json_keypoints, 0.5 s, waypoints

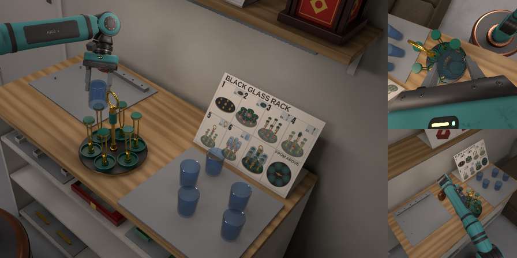R 514 -356 242, -57 -23 -79, -37 93 0, 61. Base. Camera -449 -1083 1064, 73 27 -63, 43 -90 11
{"arm": {"points": [581.8, -328.9, 336.8, 528.8, -393.5, 241.7, 499.2, -318.5, 241.5]}, "base": [0.0, 0.0, 0.000]}

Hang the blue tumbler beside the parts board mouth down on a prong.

{"arm": {"points": [582.0, -328.5, 258.8, 527.1, -388.5, 163.7, 501.1, -322.8, 163.5]}}
